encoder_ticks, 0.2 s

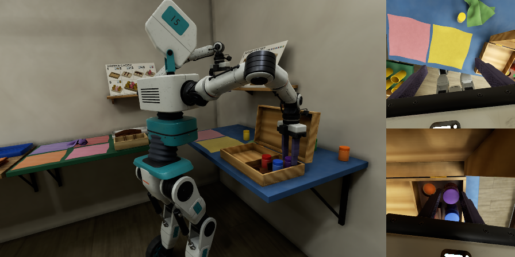R joints 35 109 -59 113 -83 64 -141, 278 -528 867, 0 0 -100, -53 -85 0, 51. L joints 128 4 -100 69 -52 98 -116, 441 -17 1163, 0 0 -100, 0 -100 0, 128. Torso joints 356. Base. Camera -562 -864 1234, 64 73 -23, 74 -67 -8
2449,3292,1372,3331,1102,2773,440,51,3505,2090,908,2828,1456,3159,727,128,356,0,0,2048

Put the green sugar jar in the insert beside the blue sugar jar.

2456,3303,1384,3336,1114,2788,436,51,3506,2091,908,2829,1456,3159,728,128,356,0,0,2048
